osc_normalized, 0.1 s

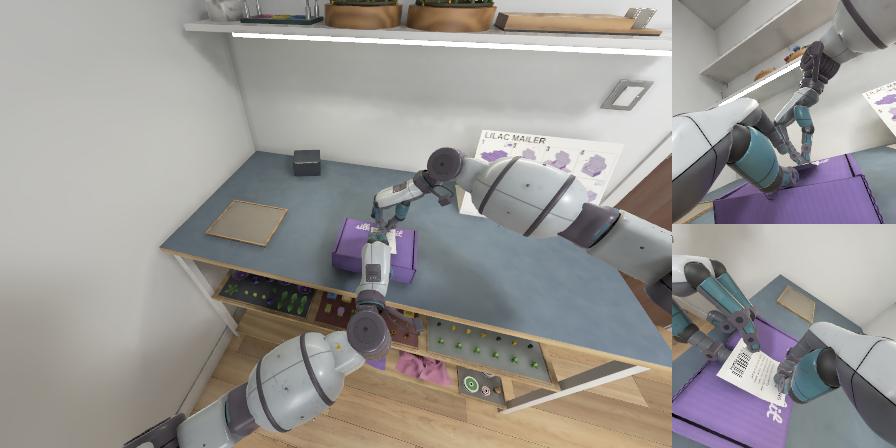R 717 -155 912, -4 1 -100, 27 96 0, 0, tips 20 55 152, 32 63 154, 6 62 153. L 629 -125 929, 84 -23 -49, -53 -13 -84, 15, tips 24 -31 154, 23 -79 155, 9 -54 92. Base. Head 0 45. Camera 195 0 1447, 71 0 -71, 0 -100 0

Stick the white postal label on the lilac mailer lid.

[0.000, 0.000, 0.000, 0.000, 0.000, 0.000, 1.00, 0.000, 0.000, 0.000, 0.000, 0.000, 0.000, 0.000, 0.000, 0.000, -0.108, 0.032, -0.012, 0.000, 0.000, 0.000, 0.79, 0.000, 0.000, 0.000, 0.000, 0.000, 0.000, 0.000, 0.000, 0.000, 0.000, 0.000, 0.000, 0.000, 0.000]
